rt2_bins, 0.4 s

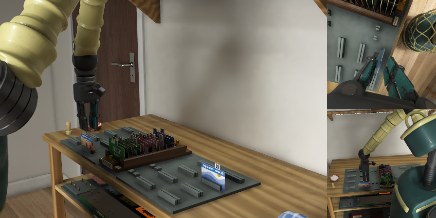R 633 79 114, 0 0 -100, -94 35 0, 24. Camera -486 -1029 541, 80 56 -24, 57 -82 -2

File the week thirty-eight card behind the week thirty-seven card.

0 128 128 124 128 128 128 200
